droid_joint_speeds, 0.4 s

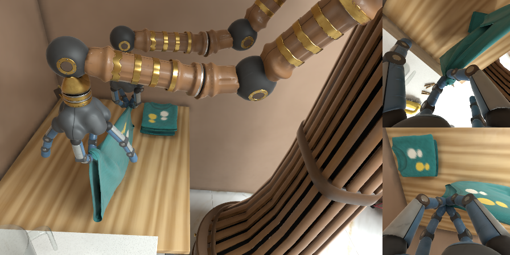R joints 0 23 -25 73 0 -96 -30, 684 -114 243, 3 -17 -98, 61 78 -12, 4, tips 0 -13 176, 13 -3 175, -2 11 175, -14 2 176. L joints -38 27 56 86 -22 -101 79, 680 245 311, 0 0 -100, 13 -99 0, 3, tips 0 15 175, 115 0 177, 0 -7 172, -116 0 177. Torso joints 763. Camera 415 692 827, 1 -77 -63, -99 -10 12

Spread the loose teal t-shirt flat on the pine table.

[0.00, 0.13, -0.04, -0.09, 0.07, -0.03, 0.02, 1.00, 0.000, 0.000, 0.000, 0.000, 0.000, 0.000, 0.000, 0.000, 0.000, 0.000, 0.000, 0.000, 0.16, 0.18, -0.08, -0.17, -0.12, 0.02, -0.05, 1.00, 0.000, 0.000, 0.000, 0.000, 0.000, 0.000, 0.000, 0.000, 0.000, 0.000, 0.000, 0.000, 0.000]
